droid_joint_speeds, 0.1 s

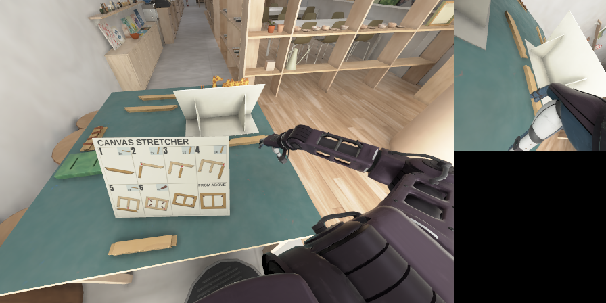R joints 3 80 -17 111 54 -45 8, 449 -386 886, 10 -26 -96, 93 36 0, 81, tips 13 -11 103, 20 89 104, 5 90 105, -9 33 56, -18 32 50. Torso joints 663. Base. Head -24 48. Camera 122 -35 1382, 61 -27 -75, -41 -91 0

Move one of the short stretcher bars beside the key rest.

[1.00, -1.05, -0.26, -0.52, -0.62, -1.01, 0.05, 0.03, 0.001, 0.059, 0.005, 0.000, -0.070, 0.005, 0.000, -0.060, 0.000, 0.000, 0.000, 0.000, 0.000, 0.000, 0.000, 0.001, 0.000, 0.000, 0.00, 0.00, 0.00]
